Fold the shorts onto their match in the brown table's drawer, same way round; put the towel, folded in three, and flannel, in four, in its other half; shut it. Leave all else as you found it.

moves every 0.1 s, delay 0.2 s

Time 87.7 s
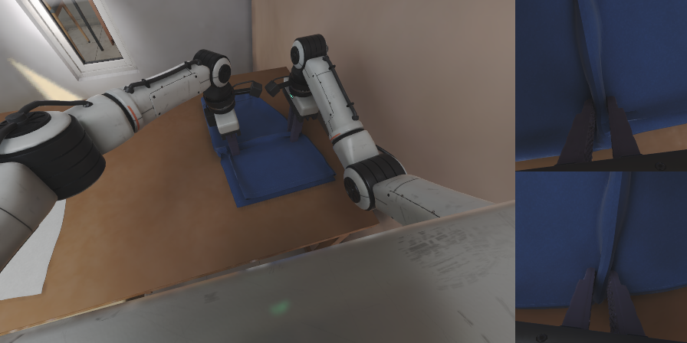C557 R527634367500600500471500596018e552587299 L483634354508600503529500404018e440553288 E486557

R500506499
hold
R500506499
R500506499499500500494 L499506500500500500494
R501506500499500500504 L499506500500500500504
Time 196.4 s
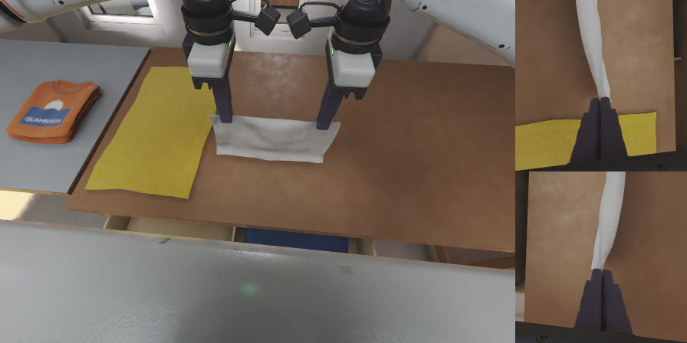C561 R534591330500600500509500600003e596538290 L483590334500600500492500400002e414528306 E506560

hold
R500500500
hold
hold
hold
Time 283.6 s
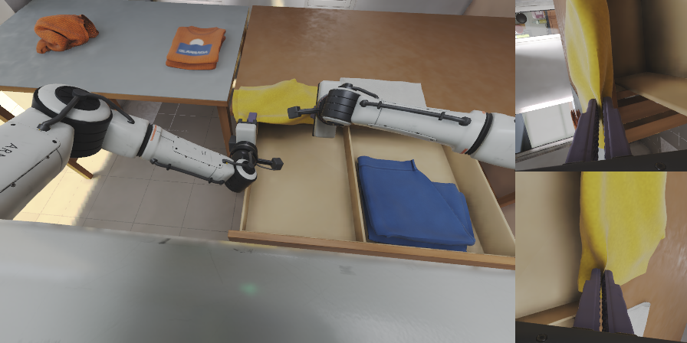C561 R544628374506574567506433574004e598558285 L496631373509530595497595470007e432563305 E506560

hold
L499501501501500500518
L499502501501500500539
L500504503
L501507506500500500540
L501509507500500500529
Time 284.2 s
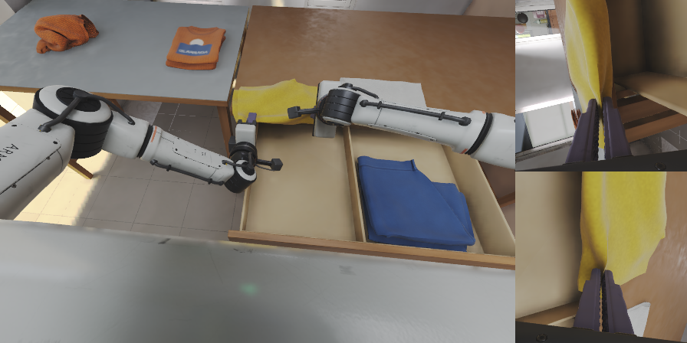C561 R544628374506574567506433574004e598558285 L496631373509529595497596471023e432564304 E506560

L503510506500500500511
L507508504
L510505501
L511502498e511501500
L512501498
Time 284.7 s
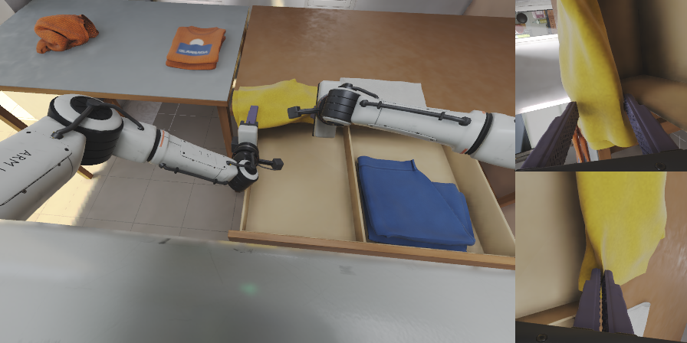C561 R544628374506574567506433574004e598558285 L498636376509529595497596471064e436567303 E506560

L509501498
hold
hold
L499500501
hold
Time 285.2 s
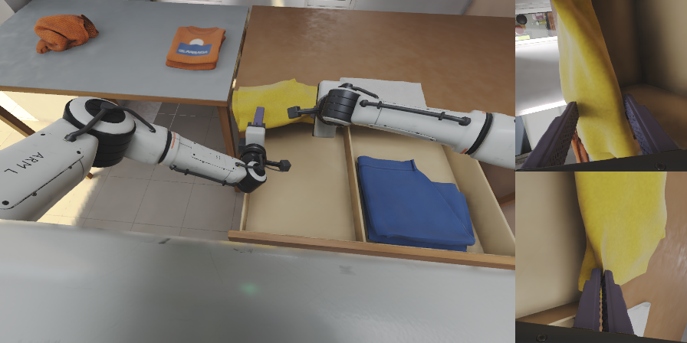C561 R544628374506574567506433574004e598558285 L502636376509529595497596471064e439567303 E506560

L500500501500500500496
L500500503
L500500504499500499490
L500499502499500499490
L499497499500500500490
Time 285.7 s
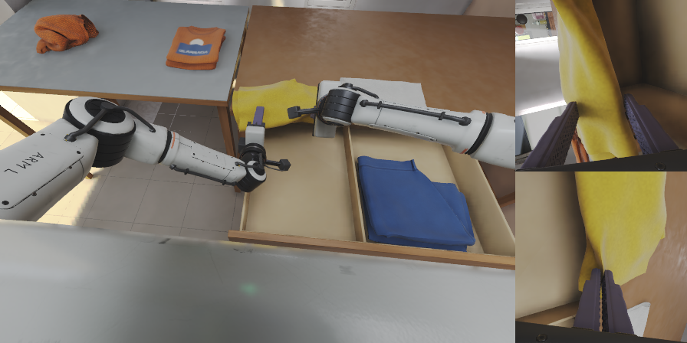C561 R544628374506574567506433574004e598558285 L502636377509529595497596471063e439567303 E506560

L499496496500500500490
L499496495500500500490
L500495494500500500490
L500494493500500500490
L499494493
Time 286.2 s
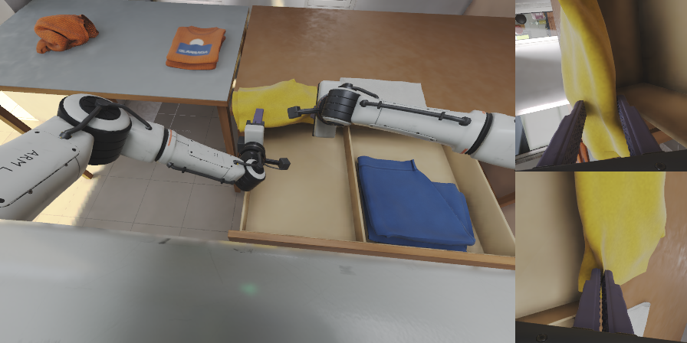C561 R544628374506574567506433574004e598558285 L501634375509530595498596470044e438566304 E506560

L499495493
L499495493501499500481
L500496493501500500475
L499497494500500500500
L499498496500500500471
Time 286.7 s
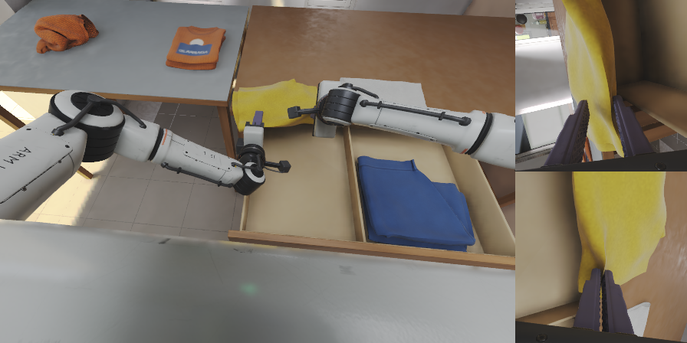C561 R544628374506574567506433574004e598558285 L501631371509529595498596471034e436565304 E506560

L500499498
L500500498
hold
hold
hold
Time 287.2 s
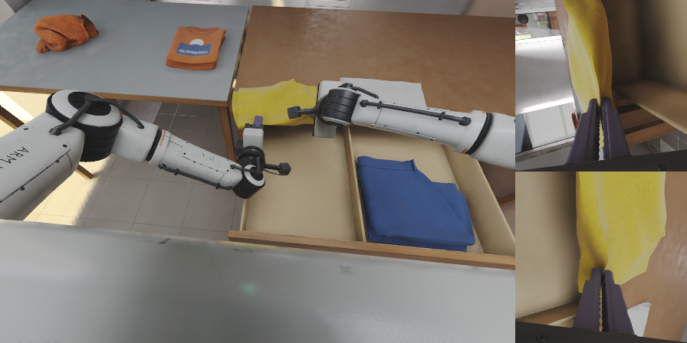C561 R544628374506574567506433574004e598558285 L501631369509529595498596471006e435565304 E506560

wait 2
R500496500500500500500 L500496502498500500500e500492503
R500491500499500500500 L500490504496500501500
R500485500498500500500 L500482506493500501500
R501481500498500500500 L501478508491500501500
R501478500498501500500 L501475509489500501500
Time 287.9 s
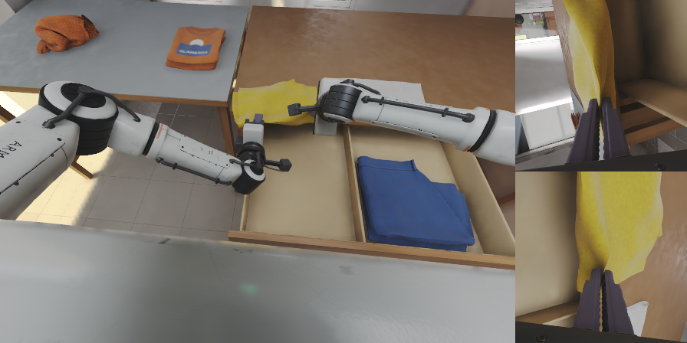C561 R544625374506575566506434575004e598556286 L501627371509534593497594466006e434560306 E506560

R501476499497501500500 L501473508489500501500
R501474499497500501500 L500472505489500501500e492468506
R502475499497500500500 L500472503489500501500
R502474499497500500500 L501470501489500501500
R501471499497500500500 L500470500489500502500
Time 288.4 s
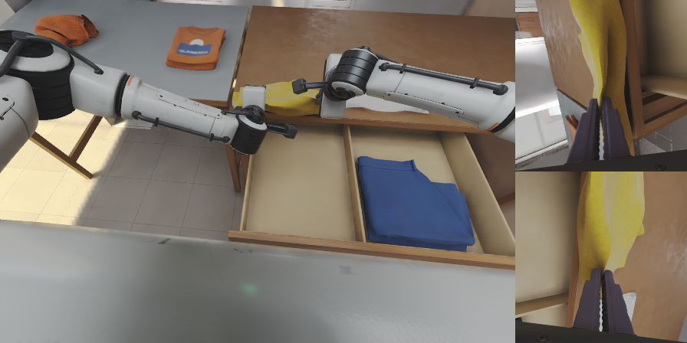C561 R545612374506579562507438578004e600549287 L501612374508552585495585448006e428544309 E506560

R502470497497500500500 L501469499489500502500
R502470495496500500500e503480501 L502468498489500501500
R503470494496500501500 L502468498489499501500
R502471493496500501500 L502470498489499501500e503475499
R503475492496500500500 L503474497490500501500e505478499
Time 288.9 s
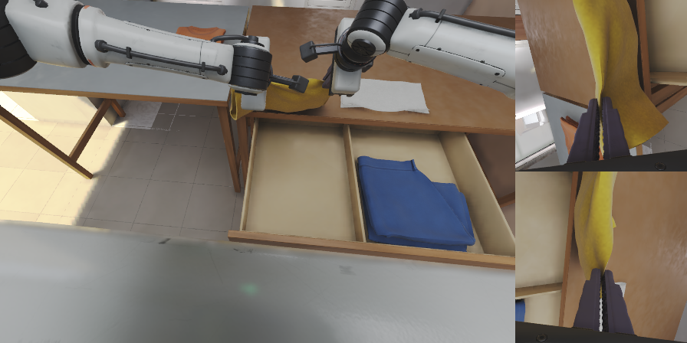C561 R546595372505582557507443582004e602540287 L502595374507568573494573432006e426529309 E506560

R504479491496500500500 L504478496490500501500
R506482487497500500500 L506482491491500501500
R508483482498500500500 L509483486493500501500
R510485475498500500500 L511485479494500501500
R512486471497501500500 L511486473494500500500
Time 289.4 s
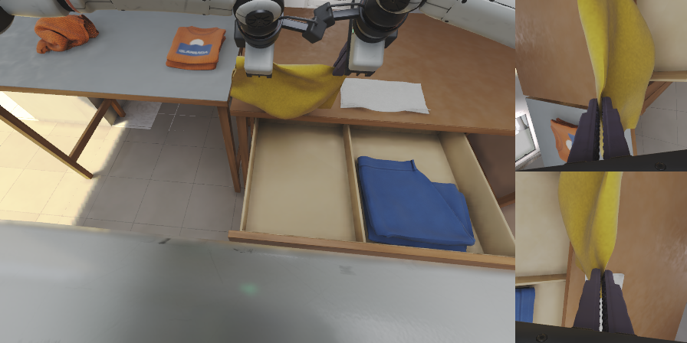C561 R548584365505585553507447585004e605534285 L505583369505580560492560421006e429521309 E506560

R513489469497501500500 L512489468494500500500
R513492468497500500500 L512491466494500501500
R511494468497500500500 L511494467494500501500e511491499
R509497468497500500500 L509497468494500501500e509493499
R507499469497500500500 L507499470495500501500e507494499
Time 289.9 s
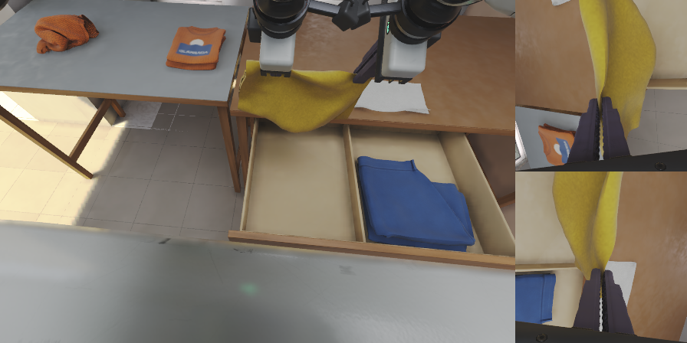C561 R555578349505587550508450586004e615532277 L511577353505586552492552415005e433516308 E506560

R507500470496500500500 L507499470496500500500
R506500469496500501500 L506500469496500500500
R506500469496500501500 L505500468496500501500
R505501469496500500500 L505500468496500501500
R504501469 L504500468496500501500
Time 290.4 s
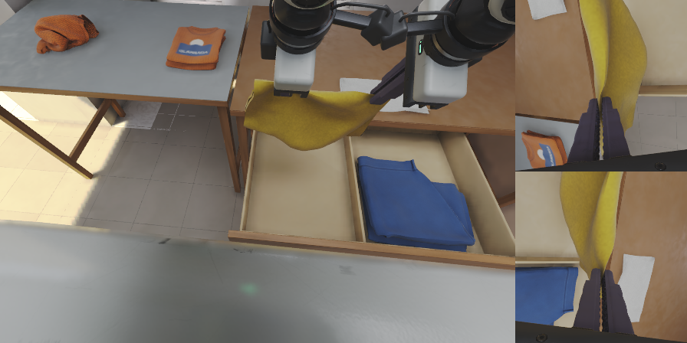C561 R559578332504589545508455589004e622531268 L515577336504589545491546411005e437514308 E506560

R503500472497500500500e509495487 L503500472496500500500
R502500477 L502500477
R501501485497500500500 L501501484498500500500
R501501491 L501501490
R501500496 L501500495
